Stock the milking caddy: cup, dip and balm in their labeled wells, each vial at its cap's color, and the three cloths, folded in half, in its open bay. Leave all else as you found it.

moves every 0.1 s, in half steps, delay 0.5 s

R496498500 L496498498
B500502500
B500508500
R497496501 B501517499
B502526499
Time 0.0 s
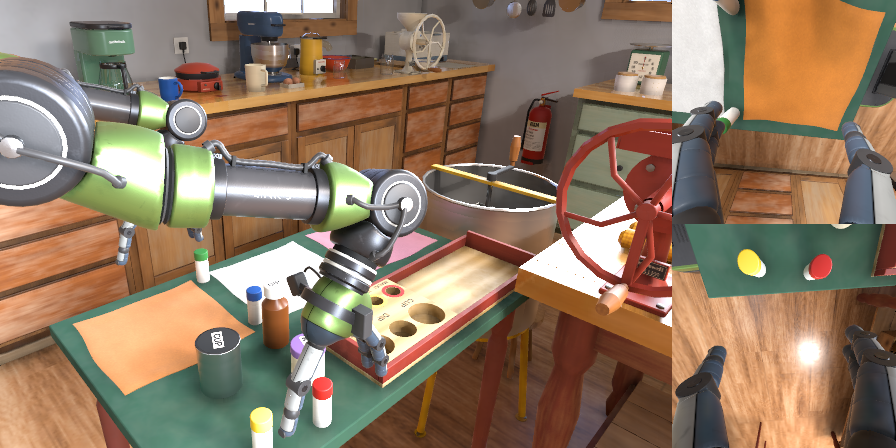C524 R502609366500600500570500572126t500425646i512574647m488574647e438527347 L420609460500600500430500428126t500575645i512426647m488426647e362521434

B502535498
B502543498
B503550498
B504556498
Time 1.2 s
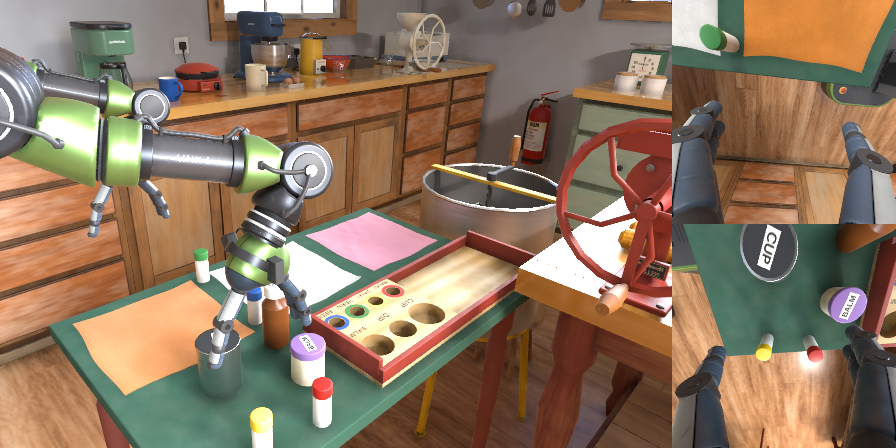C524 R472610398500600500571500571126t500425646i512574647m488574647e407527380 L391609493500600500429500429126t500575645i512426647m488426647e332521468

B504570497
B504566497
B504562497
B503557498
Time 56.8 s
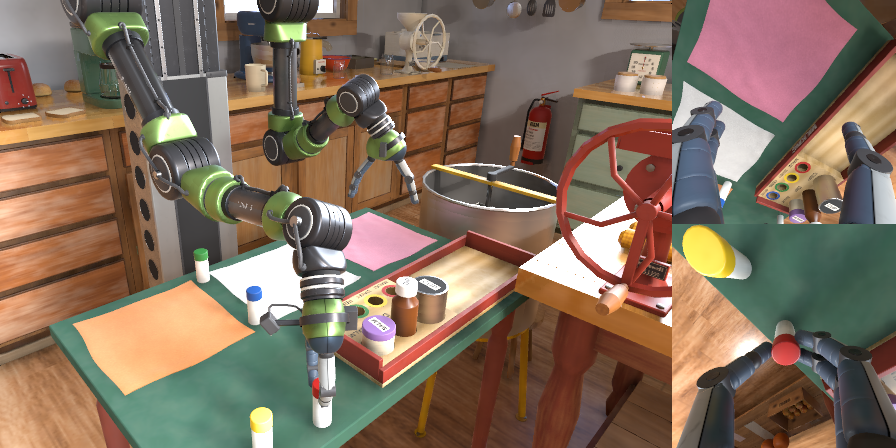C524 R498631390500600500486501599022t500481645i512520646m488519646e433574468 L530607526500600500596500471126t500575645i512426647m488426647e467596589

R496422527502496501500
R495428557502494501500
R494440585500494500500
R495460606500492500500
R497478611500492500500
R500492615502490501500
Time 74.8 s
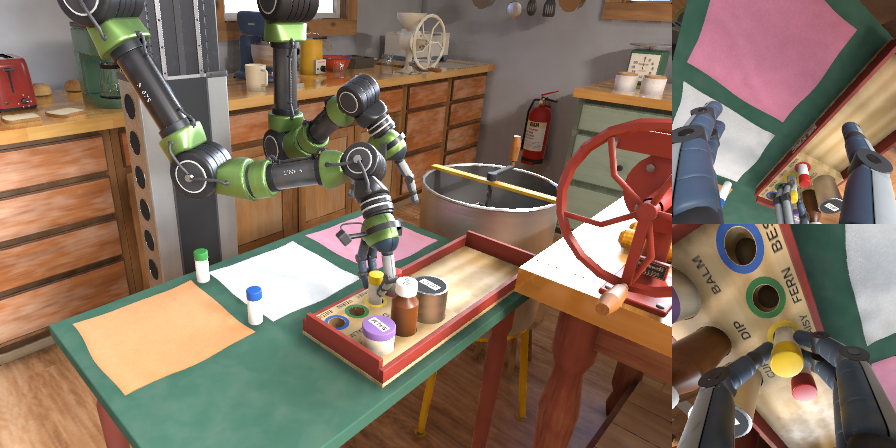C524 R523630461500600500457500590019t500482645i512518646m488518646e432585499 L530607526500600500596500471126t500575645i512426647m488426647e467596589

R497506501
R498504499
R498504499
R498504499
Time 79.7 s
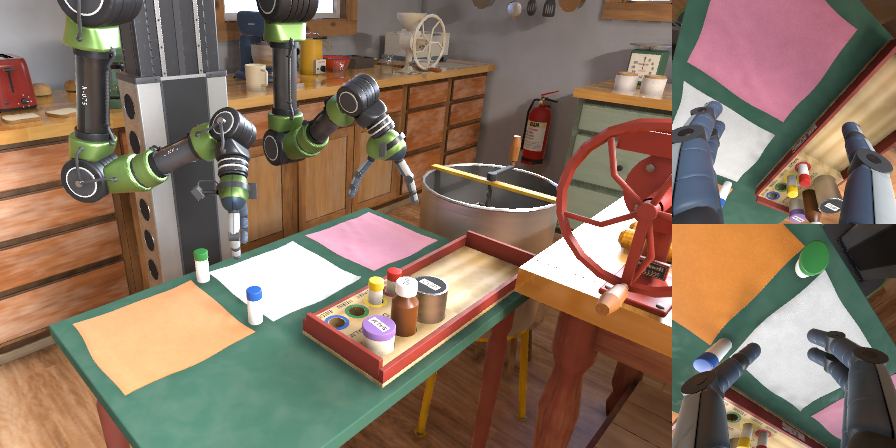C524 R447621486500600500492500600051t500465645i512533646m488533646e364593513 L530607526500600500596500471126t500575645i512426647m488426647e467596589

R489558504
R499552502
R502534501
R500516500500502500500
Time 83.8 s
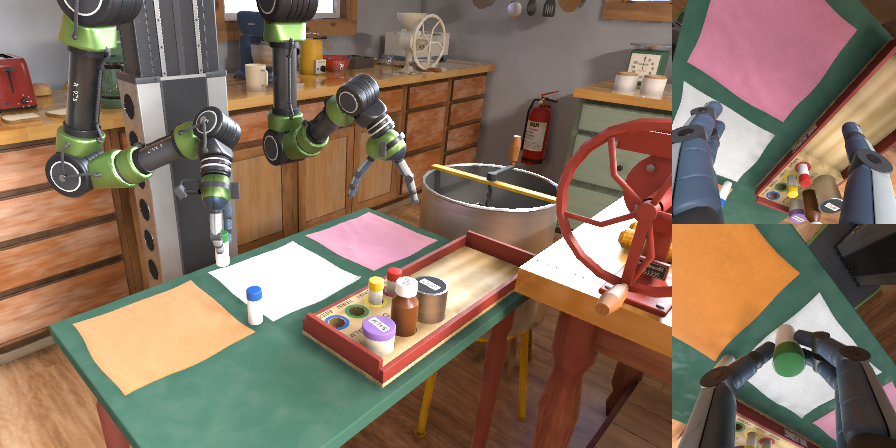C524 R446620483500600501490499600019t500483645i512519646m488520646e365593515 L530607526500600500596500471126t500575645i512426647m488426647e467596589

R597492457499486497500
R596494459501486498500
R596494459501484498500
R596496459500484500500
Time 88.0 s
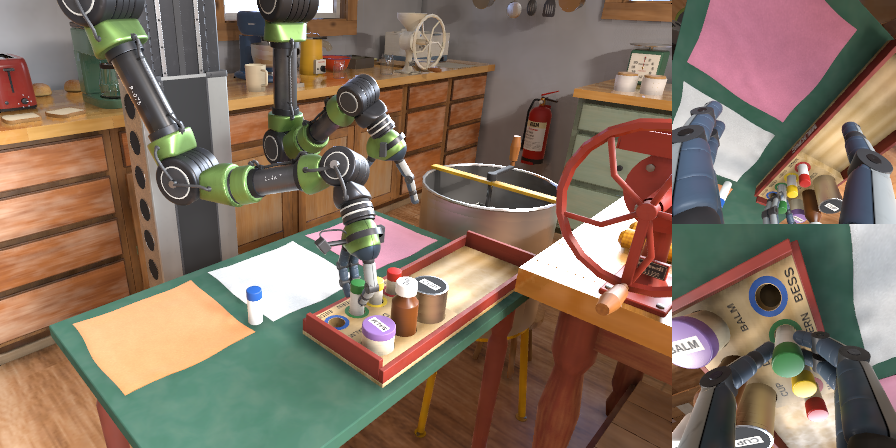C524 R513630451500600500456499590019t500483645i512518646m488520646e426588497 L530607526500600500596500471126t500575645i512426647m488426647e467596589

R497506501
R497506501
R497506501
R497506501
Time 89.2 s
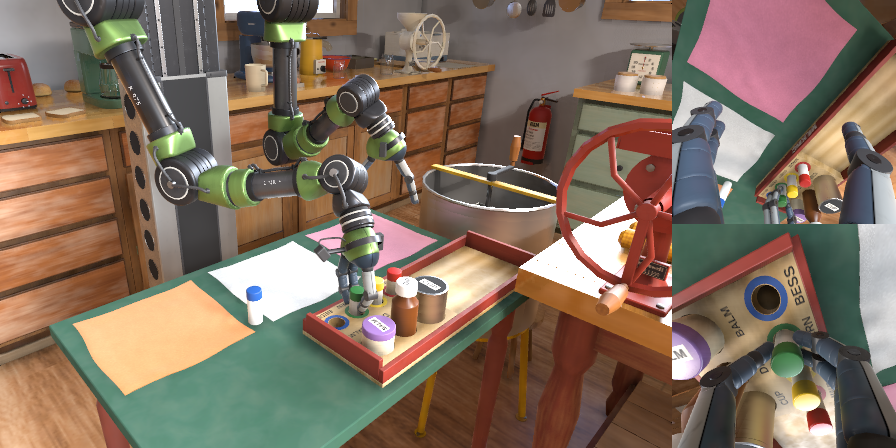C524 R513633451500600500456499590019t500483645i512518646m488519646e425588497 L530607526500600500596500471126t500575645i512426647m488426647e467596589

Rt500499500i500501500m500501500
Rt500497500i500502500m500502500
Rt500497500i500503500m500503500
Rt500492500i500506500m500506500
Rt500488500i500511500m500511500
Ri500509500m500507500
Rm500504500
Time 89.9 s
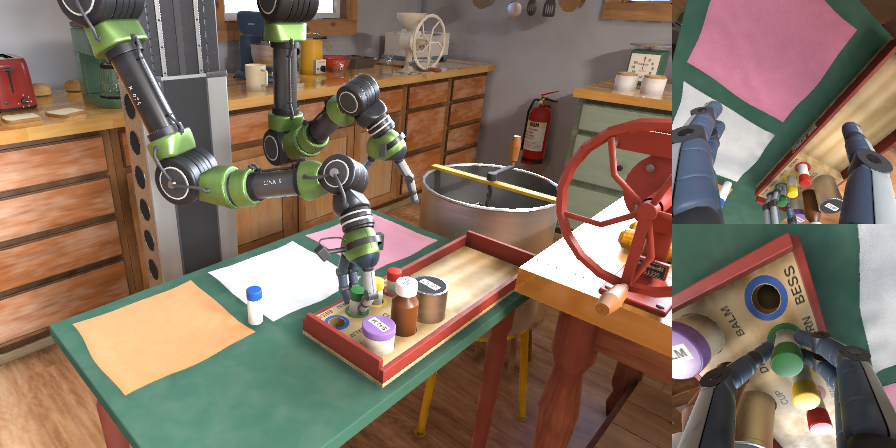C524 R513633451500600500456499590022t500481646i512519646m488521646e425588497 L530607526500600500596500471126t500575645i512426647m488426647e467596589

Rm500501500
hold
hold
R497476501t500497500i500503500m500504500
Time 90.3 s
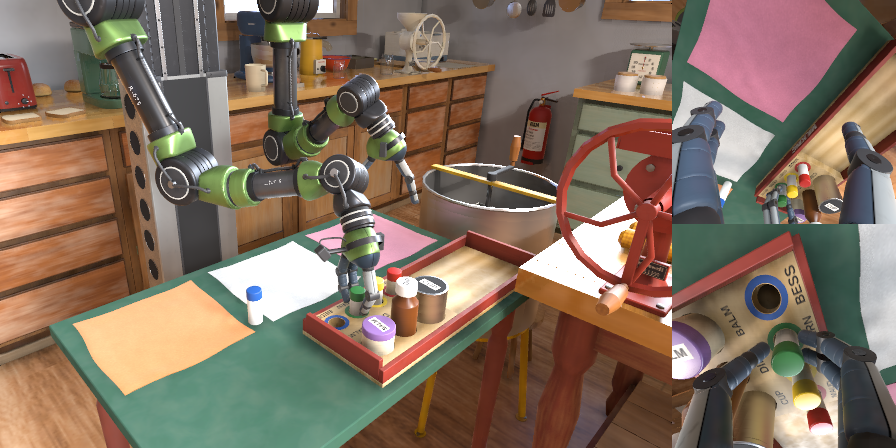C524 R513633451500600500456499590040t500471646i512527646m488529647e425588497 L530607526500600500596500471126t500575645i512426647m488426647e467596589

R496452500498502499500
R485436500498504499500m500503500
R467436500498506499500
R434450500500508500500
R404466502500512500500
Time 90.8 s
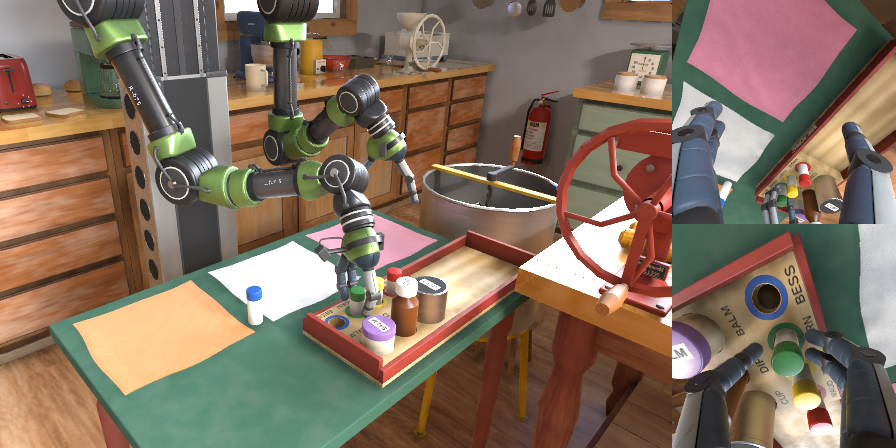C524 R513632451500600500456499590047t500467646i512531646m488531647e425588497 L530607526500600500596500471126t500575645i512426647m488426647e467596589

R389484506500514500500
R386494509500516500500
R389500510500516500500
R390502513502516501500
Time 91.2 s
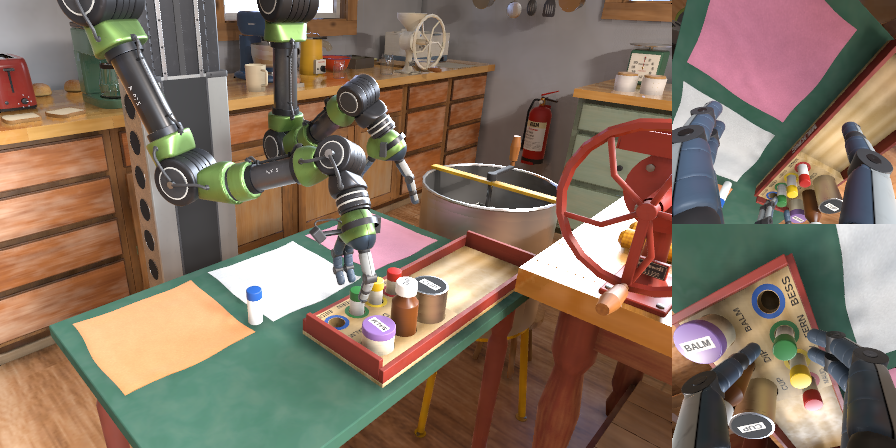C524 R509622451500600499459501591052t500465646i512534646m488534646e423589497 L530607526500600500596500471126t500575645i512426647m488426647e467596589

R393504512501514503500
R394506510501512503500
R398518506499510502500
R405534500500508500500
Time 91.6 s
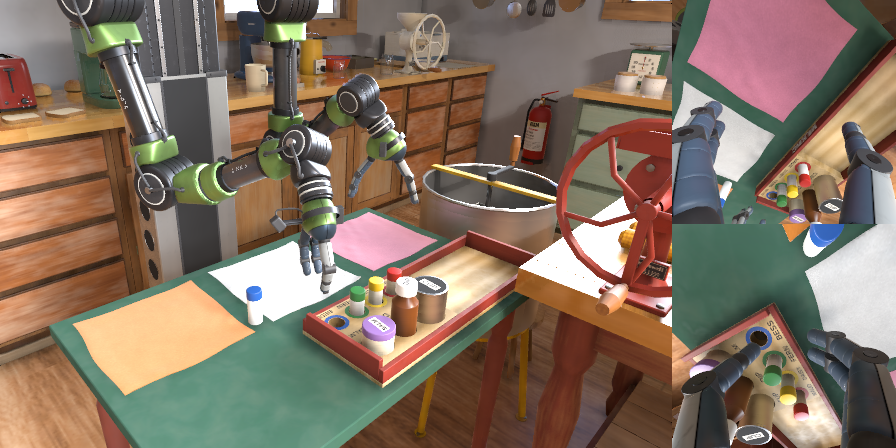C524 R490620452501600499467501594052t500465646i512534646m488534646e409594502 L530607526500600500596500471126t500575645i512426647m488426647e467596589

R435552498500506500500
R465562499
R491560500
R499552502
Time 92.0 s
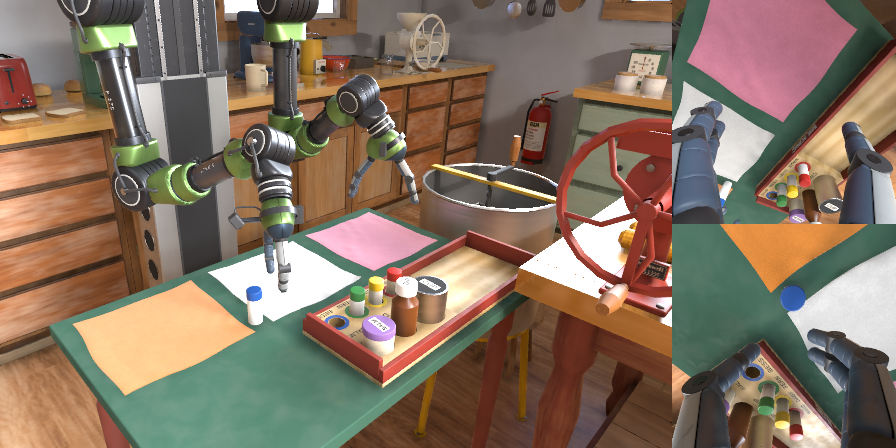C524 R472621454500600500474500597052t500465646i512534646m488534646e395596507 L530607526500600500596500471126t500575645i512426647m488426647e467596589

R499532502
hold
hold
hold
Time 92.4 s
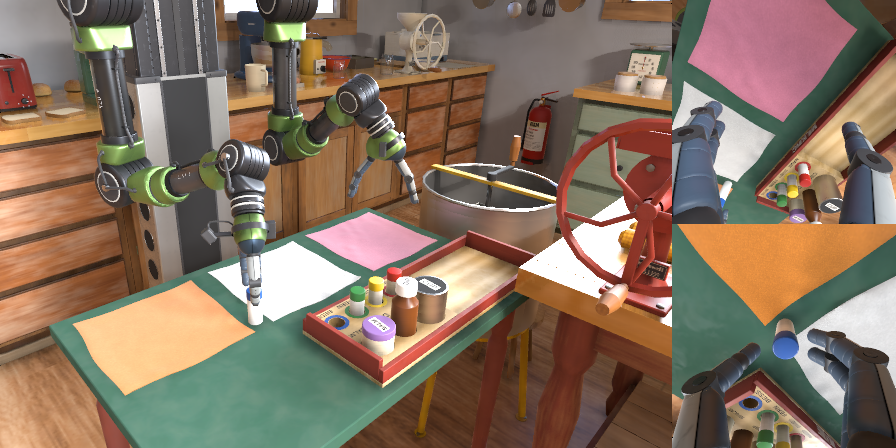C524 R464631453501600500477500597052t500465646i512534646m488534646e386596512 L530607526500600500596500471126t500575645i512426647m488426647e467596589

Rt500505500i500496500m500496500
Ri500495500m500495500
Rt500505500m500495500
Rt500506500i500496500m500495500
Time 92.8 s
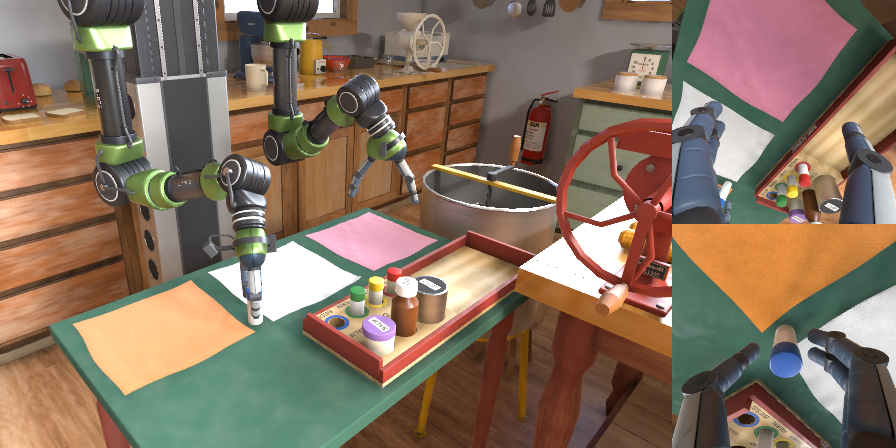C524 R464635453500600500477500597052t500465646i512534646m488534646e385596512 L530607526500600500596500471126t500575645i512426647m488426647e467596589

Rt500506500i500495500m500495500
Rt500506500m500495500
Rt500506500i500496500m500495500
Rt500506500i500496500m500495500
Rt500506500i500496500m500495500
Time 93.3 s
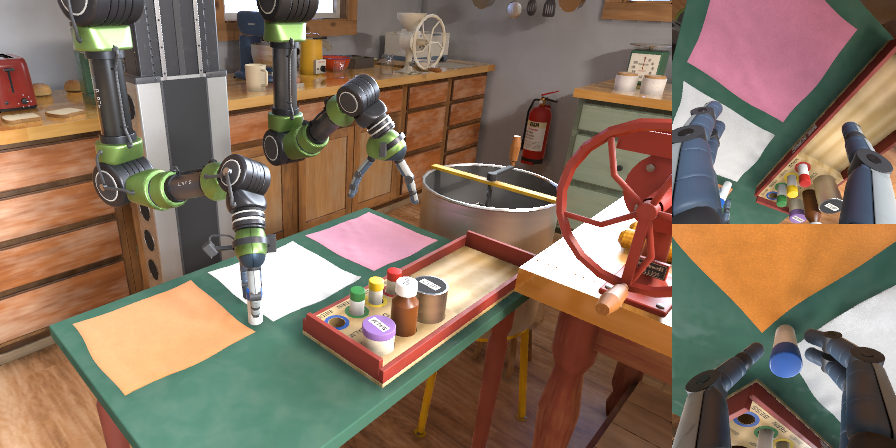C524 R464635453500600500477500597043t500470646i512529646m488529647e385596512 L530607526500600500596500471126t500575645i512426647m488426647e467596589

Rt500506500i500496500m500495500
Rt500506500i500496500m500495500
Rt500500499i500496501m500500499
Ri500496500m500500499
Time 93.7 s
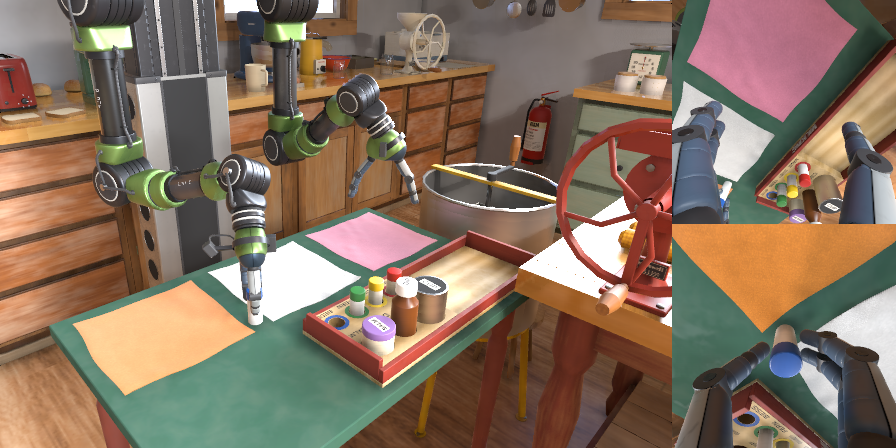C524 R464635453500600500477500597030t500478646i512524646m488523646e385596512 L530607526500600500596500471126t500575645i512426647m488426647e467596589

Rt500507498i500498499m500495499
Rt500513496i500496498m500491498
Ri500495498
hold
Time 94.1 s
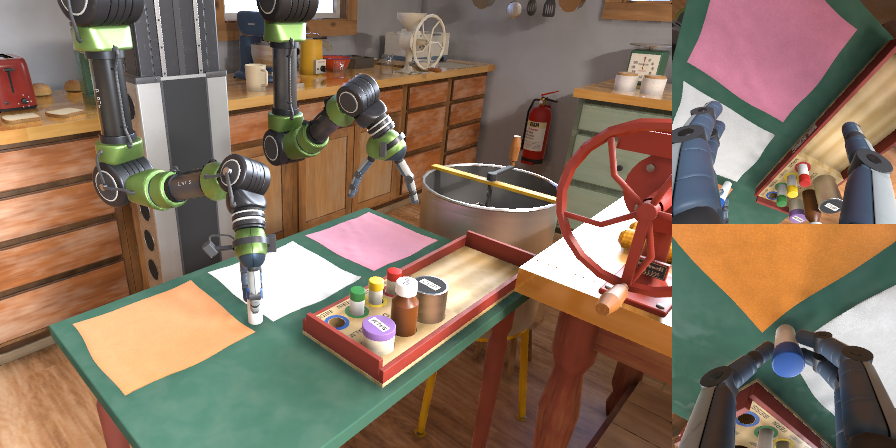C524 R464635453500600500477500597022t500482646i512520646m488521647e386596512 L530607526500600500596500471126t500575645i512426647m488426647e467596589

Ri500493498
Rm500490497
hold
hold
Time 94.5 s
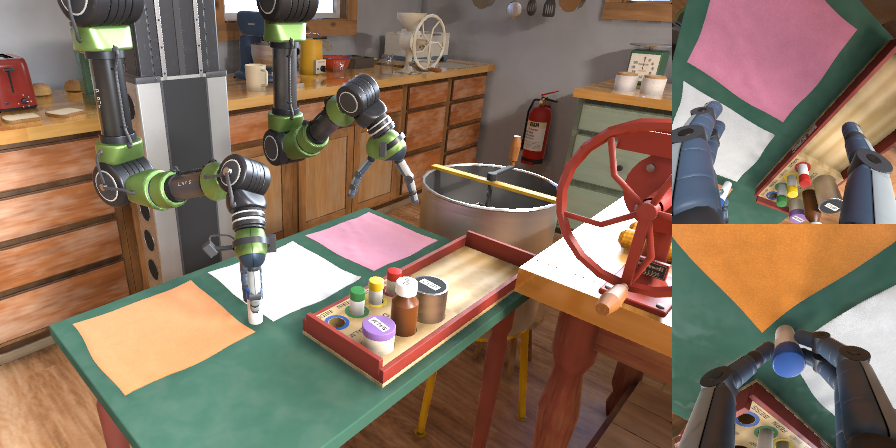C524 R464635453500600500477500597020t500484645i512520647m488521647e386596512 L530607526500600500596500471126t500575645i512426647m488426647e467596589

R500480500i500492497
R503458499t500511496m500489497
R512434497500498500500
R526424492502496501500
R547428484501492503500
R568440476504488502500
R581460473504486502500
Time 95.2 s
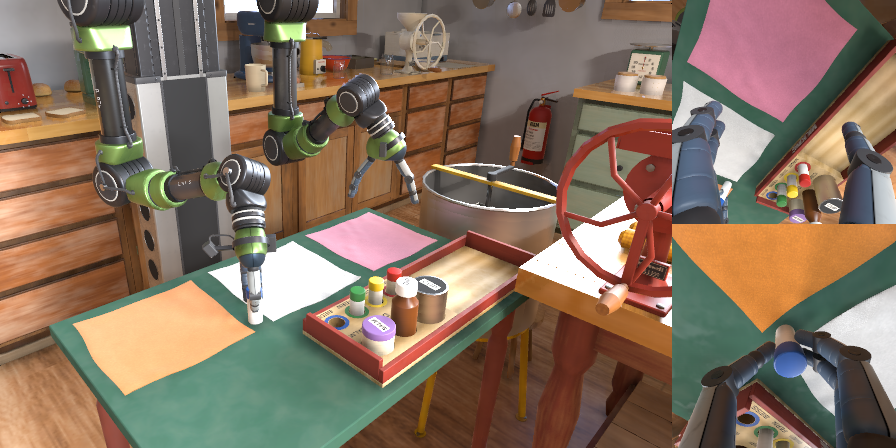C524 R464633453500600500477500597020t500484645i512520646m488521647e386596512 L530607526500600500596500471126t500575645i512426647m488426647e467596589

R589476475504484502500
R592488477502484501500
R596494478502482501500
R597496476503484499500t500512496i500491497m500488497
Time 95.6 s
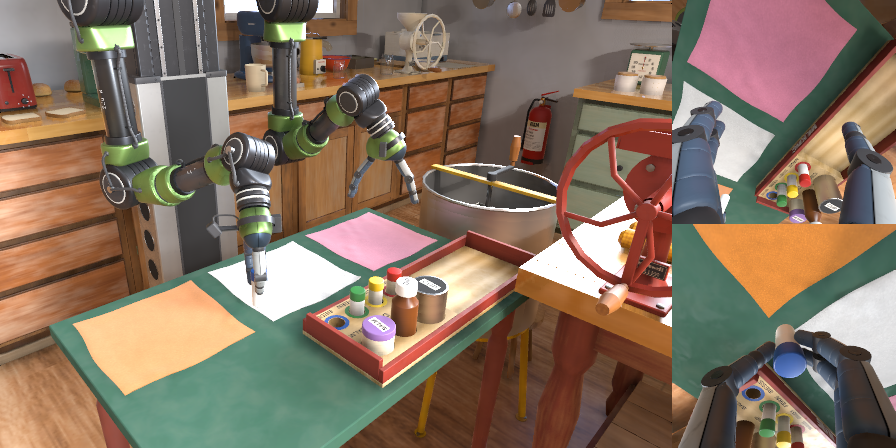C524 R469622451500600500474500597019t500484645i512519646m488521647e396596506 L530607526500600500596500471126t500575645i512426647m488426647e467596589

R593498475503486499500t500513495i500490497m500488496
R580508475503490499500
R563520478501492498500
R540530485m500488496
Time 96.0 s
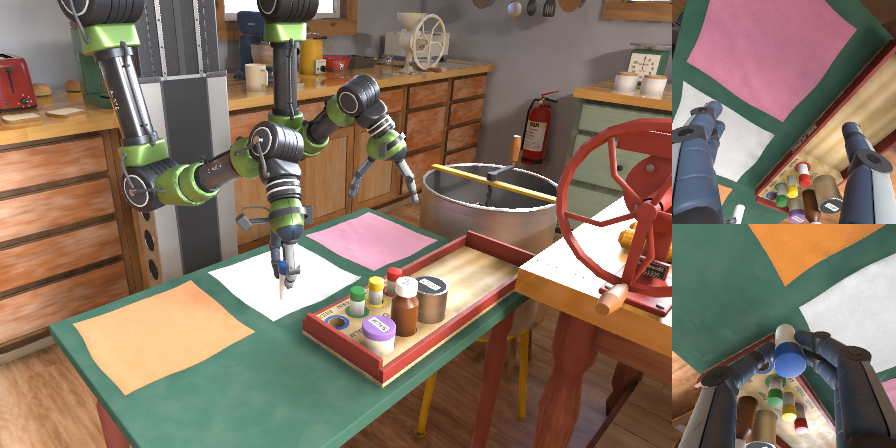C524 R484618447498600502465497594019t500484645i512519646m488521647e410593499 L530607526500600500596500471126t500575645i512426647m488426647e467596589

R519532493
R503524499
hold
hold
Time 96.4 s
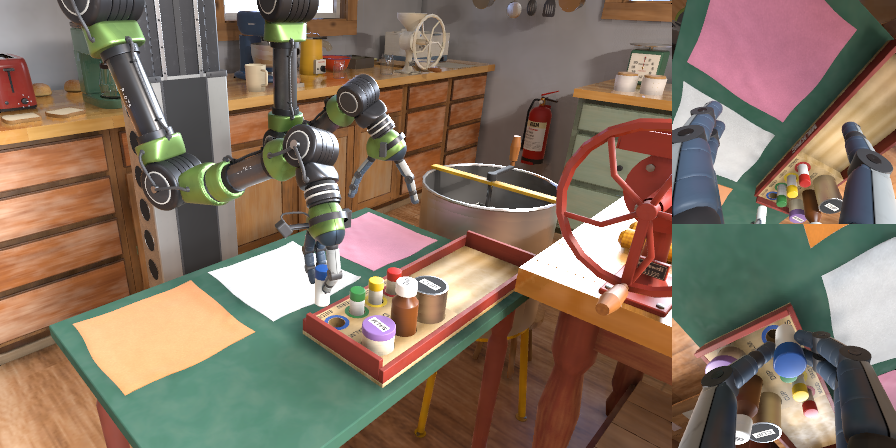C524 R500618443497600504458495590019t500484645i512519646m488520647e422589493 L530607526500600500596500471126t500575645i512426647m488426647e467596589

hold
hold
hold
hold
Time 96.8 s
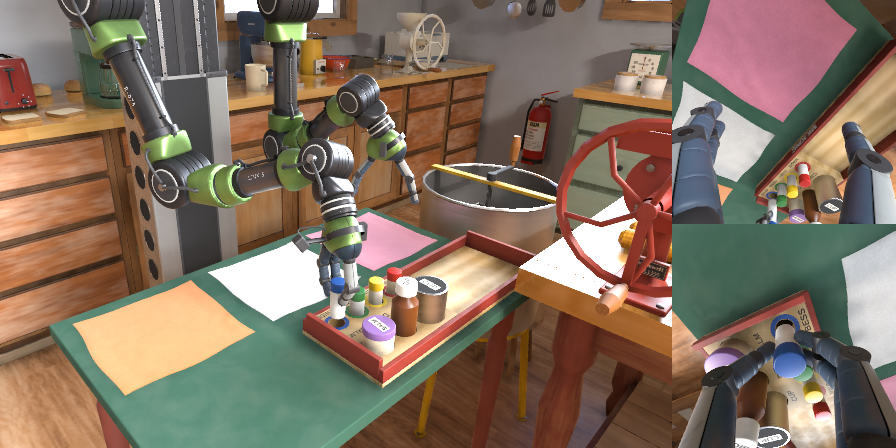C524 R504623441498600504456496590019t500484645i512519646m488520647e422588493 L530607526500600500596500471126t500575645i512426647m488426647e467596589

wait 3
R499500502
R499504502
R499506502
R499510502
R499510502
R499508502
R497506501
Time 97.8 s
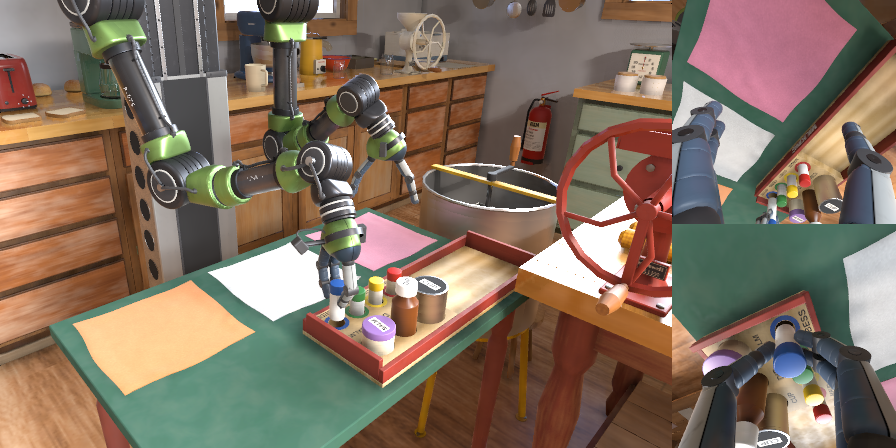C524 R504624441498600504456496590019t500484645i512519646m488520647e422589493 L530607526500600500596500471126t500575645i512426647m488426647e467596589

R497506501
R497508501
R498510499
R500512500
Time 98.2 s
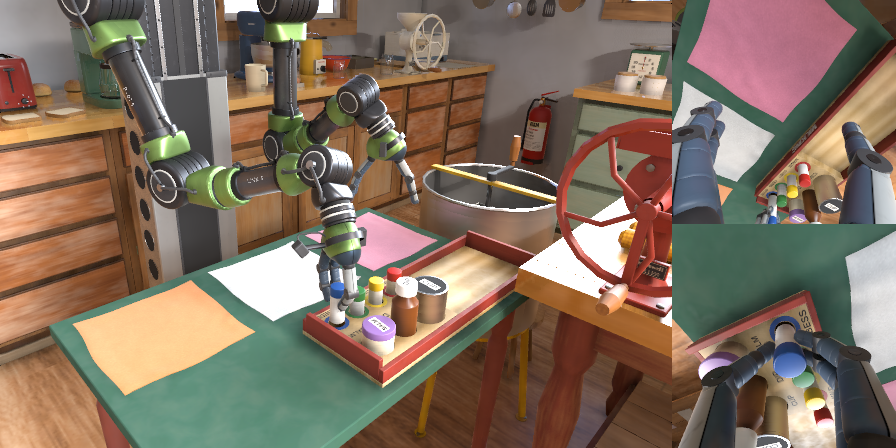C524 R504626442498600504456496590019t500484645i512519646m488520647e422589494 L530607526500600500596500471126t500575645i512426647m488426647e467596589

R497512501
R497514501
R497512501
R499512502
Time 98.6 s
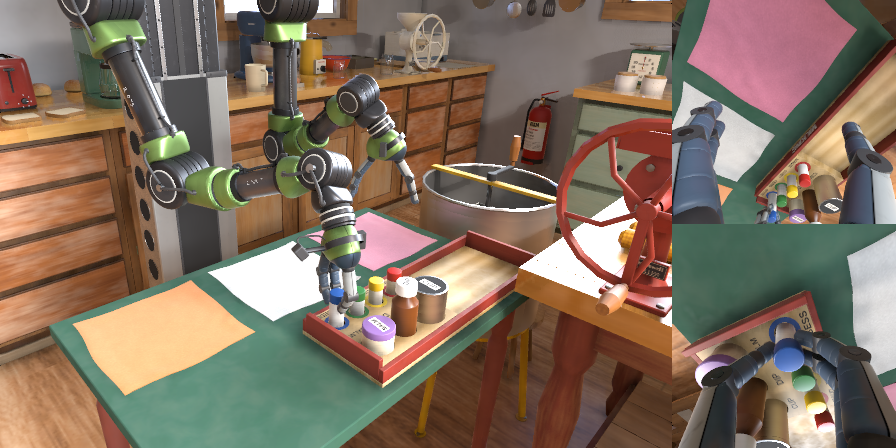C524 R504627442498600504456496590019t500484645i512519646m488520647e422589494 L530607526500600500596500471126t500575645i512426647m488426647e467596589

R499512502
R499510502
R497510501t500512496i500490496
R497508501
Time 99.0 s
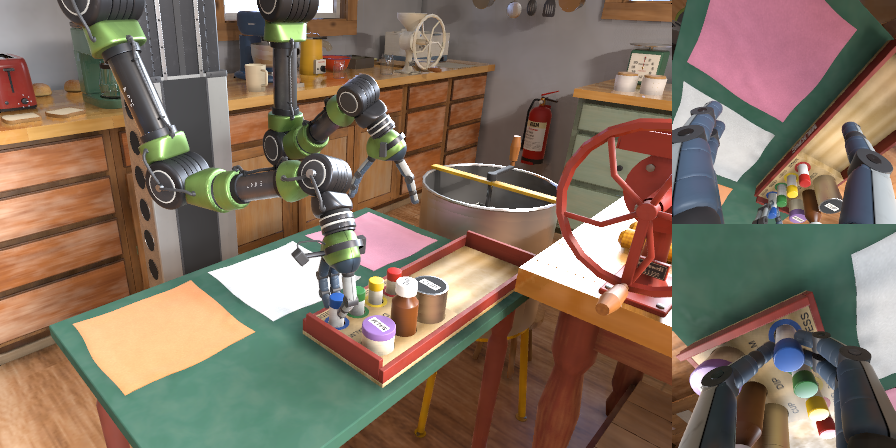C524 R504630441498600504456496590019t500484645i512519646m488520647e421589494 L530607526500600500596500471126t500575645i512426647m488426647e467596589

R497508501
R498506499
R498506499
R499498502
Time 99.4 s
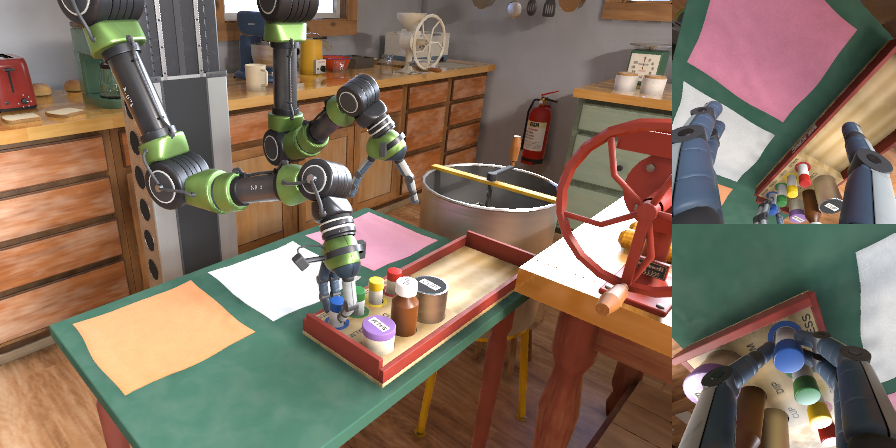C524 R504632442498600504456496590019t500484645i512519646m488520647e421589494 L530607526500600500596500471126t500575645i512426647m488426647e467596589

R499498502
hold
hold
hold
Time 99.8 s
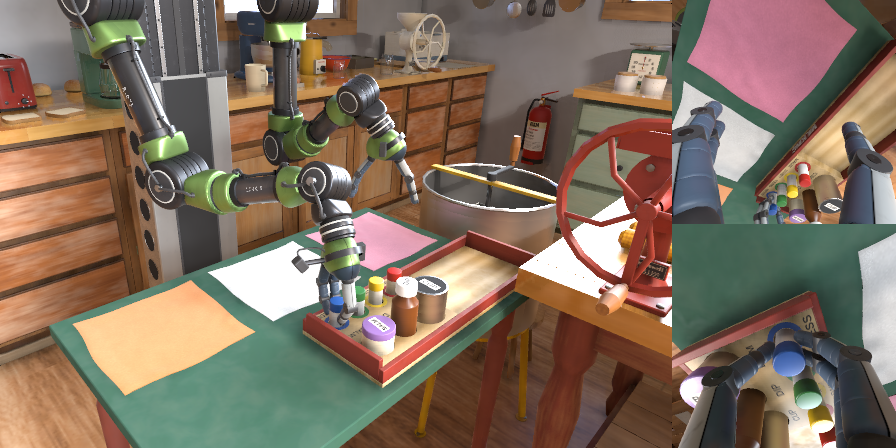C524 R504633441499600504456496590019t500484646i512519646m488520646e421589494 L530607526500600500596500471126t500575645i512426647m488426647e467596589

hold
Rt500507497i500495498m500494498
Rt500501500i500499500m500499500
Rt500499500i500501500m500501500
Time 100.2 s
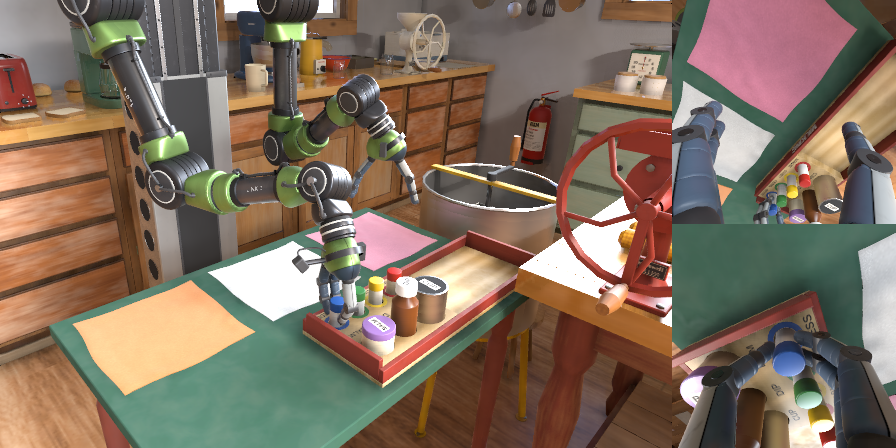C524 R504633442498600504456496590019t500484646i512519646m488520646e421589494 L530607526500600500596500471126t500575645i512426647m488426647e467596589

Rt500497500i500502500m500502500
Rt500496500i500504500m500504500
Rt500490500i500508500m500507500
Rt500487500i500513501m500510500
Ri500509501m500507500
Ri500503501
Ri500499500
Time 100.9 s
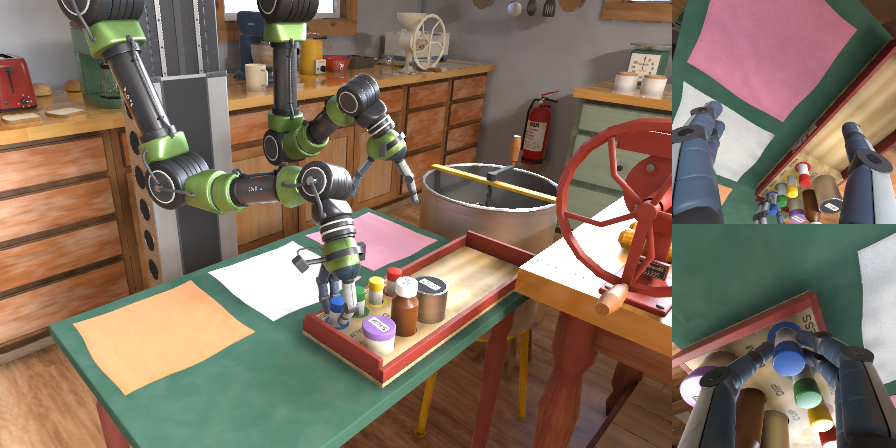C524 R504633442498600504456496590025t500480646i512522646m488522647e421589494 L530607526500600500596500471126t500575645i512426647m488426647e467596589

hold
hold
R497478501t500497500i500503500m500503500 L487502499500504500500t500492500i500508500m500508500
R497458501 L476506495500508500500t500488500i500512500m500512500
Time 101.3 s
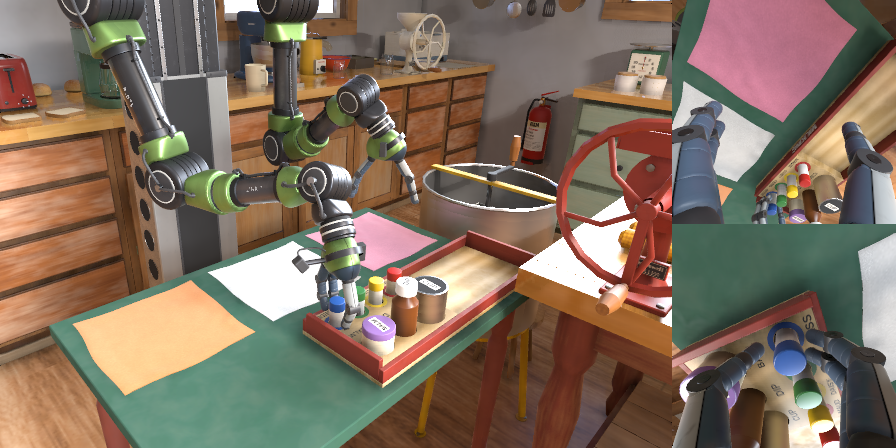C524 R504633442498600504456496590047t500468646i512532647m488531647e421589494 L530607526500600500596500471126t500575645i512426647m488426647e467596589

R495442502498498499500 L460514490500514500500t500489500i500511500m500511500
R486440507496494498500 L449518485498518499500t500489500i500511500m500511500
R466450526494492499500 L444522483498520499500t500489500i500511500m500511500
R444462545495490497500 L441524484498520499500t500489500i500511500m500511500
R429478558496490498500 L443526485500520500500t500489500i500511500m500511500
R426490560498488499500 L445526486500520500500t500489500i500511500m500511500
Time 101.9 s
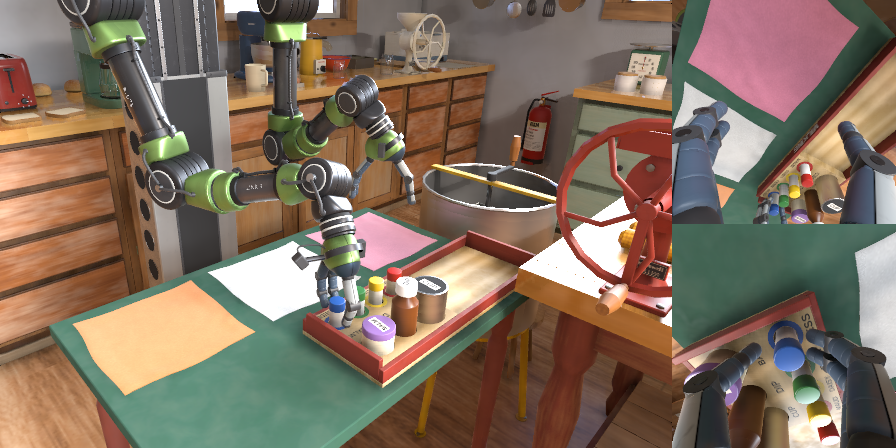C524 R504629442499600504456496590051t500465646i512533647m488533647e421589494 L528608526500600501595500468113t500566646i512436647m488436647e466596591

R426500560500488500500 L446528484500518500500t500489500i500511500m500511500
R428506561500488500500 L446530484499518502500t500489500i500511500m500511500
R428508561502488501500 L446532484499518502500t500497500i500503500m500503500
R428512561502488501500 L446532484499520502500t500485497i500512498m500512498
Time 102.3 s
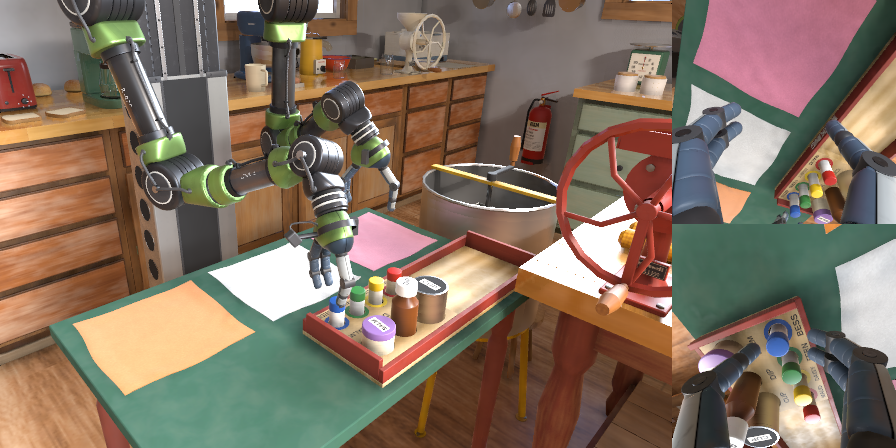C524 R498621446500600500452500588052t500465646i512534647m488534647e414592498 L519612523500600500591500457087t500553646i512449647m488449647e463595597

R428514561501486503500 L446534484500520500500t500498500i500501500m500501500
R428518561499486502500 L446534484500520500500t500485497i500512498m500512498
R432520561500488500500 L449536485498518499500t500503501i500499501m500499501
R434524557500490500500 L451540486499516502500
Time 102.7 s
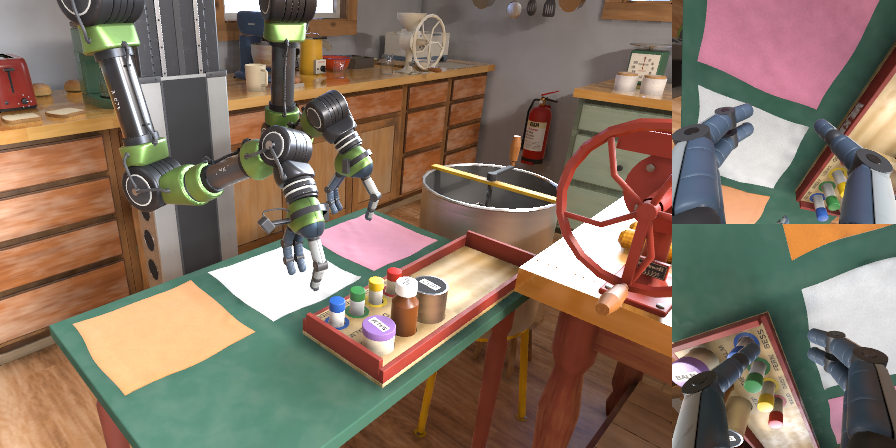C524 R485621456500600500446501584052t500465646i512534647m488534647e400595505 L510617520500600500585500448061t500540646i512461647m488461647e463594603

R437526555502490501500 L456542486499514502500t500506501i500496501m500496501
R442530550500492500500 L460544486499510502500
R443538546500492500500 L464548488498508499500
R448550542500494500500 L470552488498506499500
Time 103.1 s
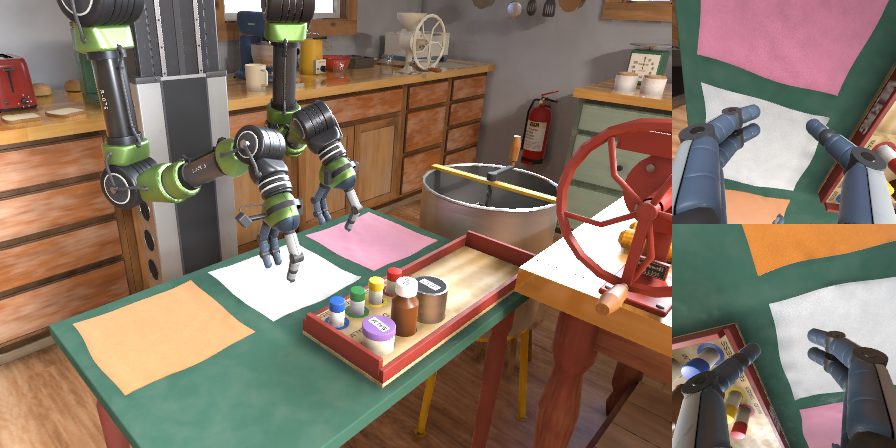C524 R473623467500600499440500580052t500465646i512534647m488534647e385596512 L501623517500600501579500438043t500529644i512469646m488469646e465593607

R461558533 L479550493
R476560520 L490546498
R489552510 L496538500
R496542505 L499530502
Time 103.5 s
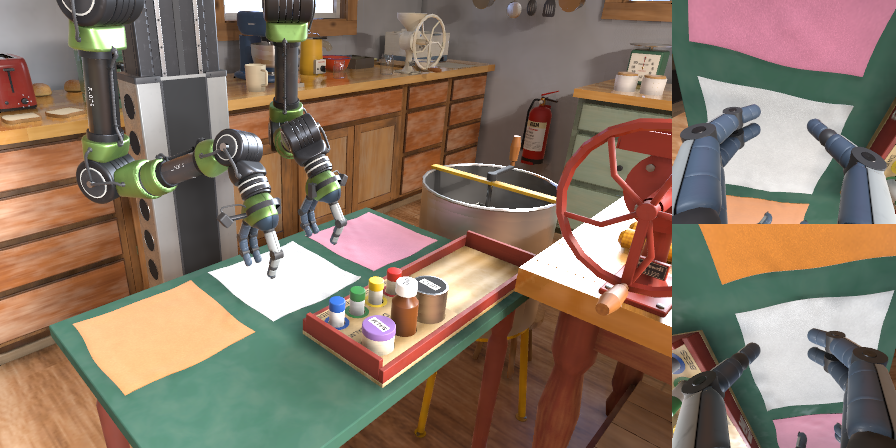C524 R463628476500600500435500576052t500465646i512534647m488534647e371594516 L494630514500600500573500432051t500535645i512466647m488466647e467593609

R499524502 L500516500
L500508500
hold
hold
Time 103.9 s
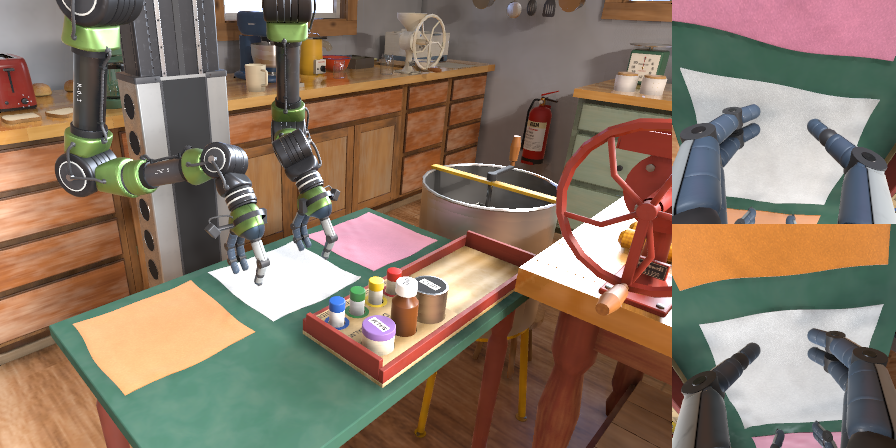C524 R456637481499600500434500575052t500465646i512534647m488534647e362592518 L490639513501600500572500431052t500535645i512466647m488466647e468592611

hold
hold
hold
hold
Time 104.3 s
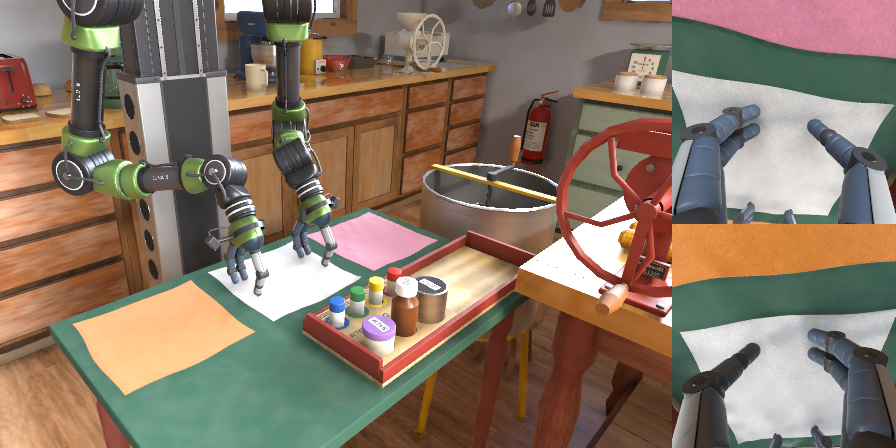C524 R456642481500600500434500575052t500465646i512534647m488534647e362592518 L490642513500600500572500431052t500535645i512466647m488466647e468592611

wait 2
R500502500502500501500 L499500502502502501500
R500506500504500502500 L499504502503502503500
R500510500503500503500 L500508500503500503500
R499508502 L500510500
R499506502 L500508500
R499506502 L499508502
R499508502 L499506502
R499508502 L499508502
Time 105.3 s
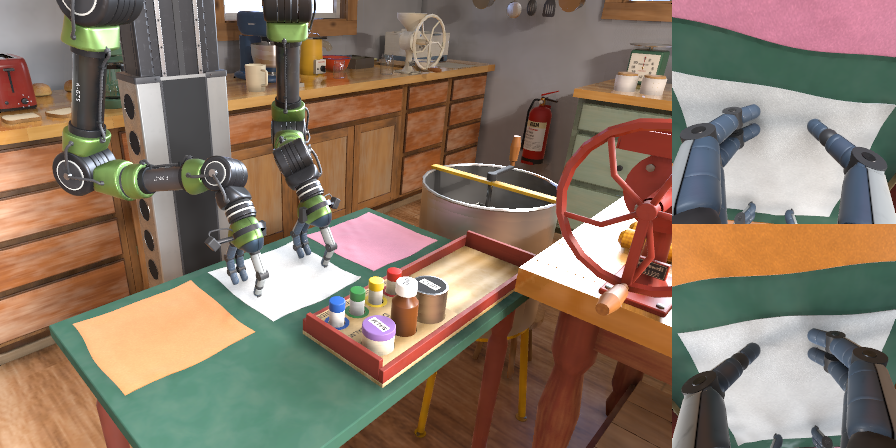C524 R456643481499600501434498575052t500465646i512534647m488534647e363592518 L490642513499600501571501430052t500535645i512466647m488466647e467593610

L499506502502500501500
hold
R500504500t500503500i500498500m500498500 Lt500498500i500502500m500502500
Rt500508499i500493499m500493499 Lt500492499i500507499m500507499
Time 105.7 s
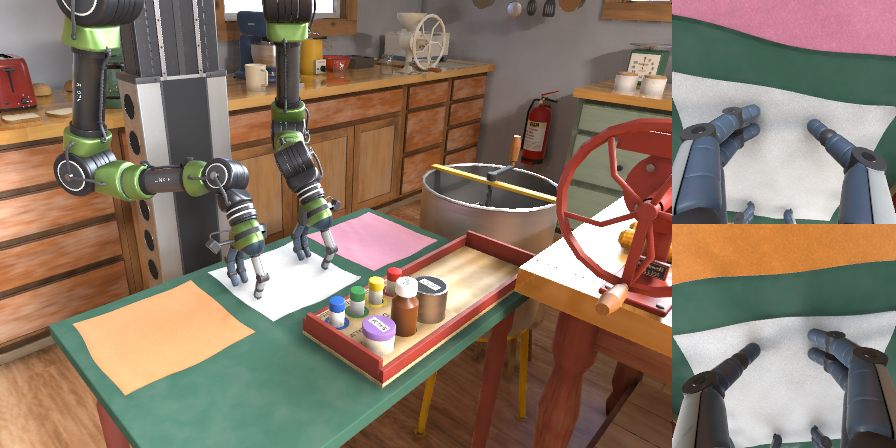C524 R456643481498600501434498575052t500465646i512534647m488534647e363592518 L490644513499600501572501430052t500535645i512466647m488466647e467593610

Rt500514497i500489498m500489498 Lt500486497i500511498m500511498
R499506502t500515497i500489498m500489498 L499504502t500484497i500512498m500512498
Rt500513497i500491498m500491498 Lt500483496i500512497m500512497
Rt500506500i500495500m500495500 Lt500491499i500508499m500509499
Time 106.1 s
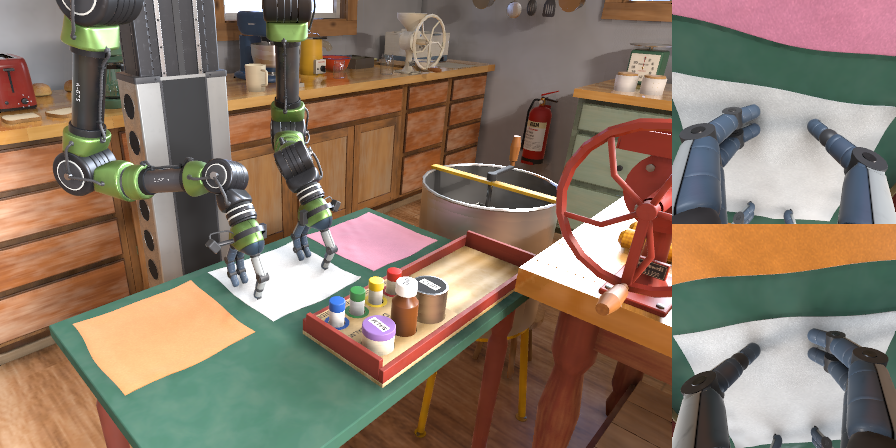C524 R456644481499600500434499575052t500465645i512534647m488534647e363592518 L490644513499600501572502430051t500535645i512466647m488466647e467593610

Rt500502501 L499502502t500510503i500493502m500494502
R497502501t500499501i500499501m500500501 Lt500515504i500489503m500489503
R500500500t500500501i500499501m500500501 L500500500t500514503i500489502m500488502
Rm500499501 Lt500512502i500491501m500490501
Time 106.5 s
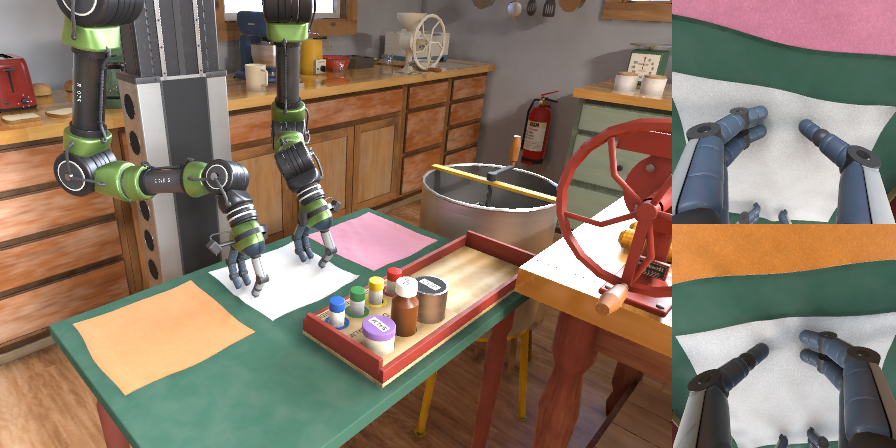C524 R456644481498600501434498575028t500478643i512523645m488522645e363592518 L490644513499600502572502430025t500520642i512478645m488477645e467593610

Ri500499500m500499500 Lt500511502i500493501m500492501
Rt500502500i500498500m500498500 Lt500511502i500495501
Ri500497500 Lt500511502
Lt500510502
